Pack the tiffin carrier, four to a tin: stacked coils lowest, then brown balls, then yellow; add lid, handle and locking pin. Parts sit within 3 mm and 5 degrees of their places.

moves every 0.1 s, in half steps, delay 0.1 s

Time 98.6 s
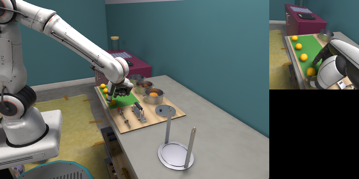C527 R469611450469594517538496592025t521534677i521600678m509562605r486557593l469555584e396497398

hold
R500504498
Rt500503500i500497500
R498502500t500505500i500495500
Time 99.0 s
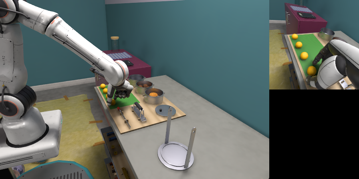C527 R469613450469594517538496592025t521534677i521600678m509562605r486557593l469555584e397497399

Rt500505500i500495500
Rt500505500i500495500
R500502500t500504500i500495500
Rt500504500i500495500
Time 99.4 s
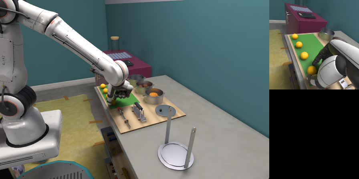C527 R469613450469594517538496592017t522540677i522595678m509562605r486557593l469555584e397497399

Rt500504500i500495500
Rt500501500i500498500
Rt500503499i500496499m500500499r500500499
Rt500506498i501493498m500500496r500500496l501501497
Rm500500495l501501496
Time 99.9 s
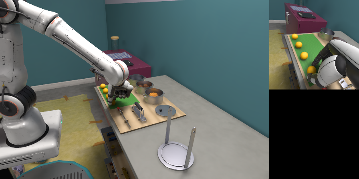C527 R469613450469594517538496592012t522542677i522591679m509562605r486557593l469555584e397497399

Rt500507498i501493498m500500495r500500496
Rm500500495r500500496l501501496
Rm500500496r500500496
Rm500500496r500501496l500501497
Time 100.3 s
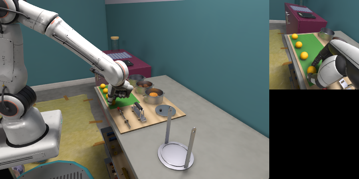C527 R469613450469594517538496592011t521543676i522589678m509562599r486557588l470556580e397497399

R500498500m500500496r500501496l500501497
R500484500
R498466500m500501497r499501498l500501498
R500442502
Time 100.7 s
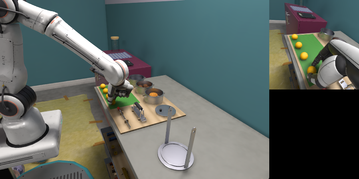C527 R469612450469594517538496592011t521543676i522589678m509562594r486558583l470558575e396497398

R504428508t501506499r499502499
R514436535498498502500
R524458564
R531482584500500502500
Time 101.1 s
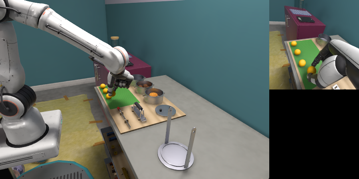C527 R471599453469594516538496592012t521543676i522589678m509563592r485560582l469559574e390496398

R534498592
R536506596
R536506596
R534506596
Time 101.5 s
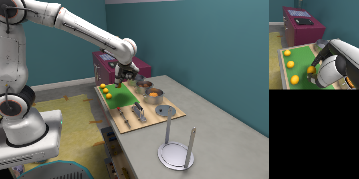C527 R478596472467593515538498593012t521543677i522589678m509563592r485560582l469559574e400498403

R534508598
R536508598
R536506596504502496500
R536506596
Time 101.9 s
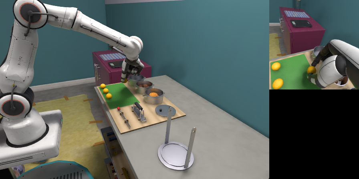C527 R485597493467593515537499593012t521543677i522589678m509563592r485560582l469559574e411503412

R536506596
R534506592
R531506584
R522506561
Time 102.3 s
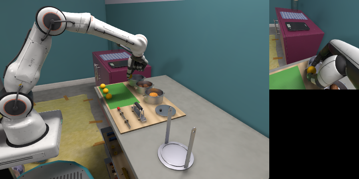C527 R493598514468593515537498593012t521543677i522589678m509563592r485560582l469559574e421511422

R516504541
R507502518t502507499i500495499r500501499
R502502506
hold
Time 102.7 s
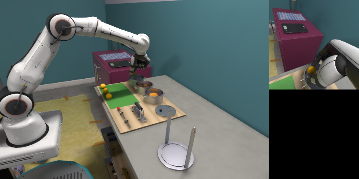C527 R497599524468593515538498593012t522543677i522589678m509563592r485560582l469559574e425515427

hold
R500516498502500498500
R500532496
R500542496502500498500
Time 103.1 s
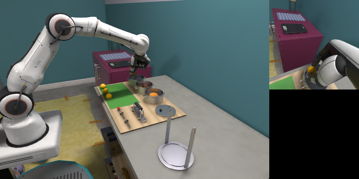C527 R497600524469594517538496592011t523544677i521590678m509563592r486560581l469559574e425515427

R502538498
R500532498
R500524498t500504499i501495499
R498512500t500501500i500498500
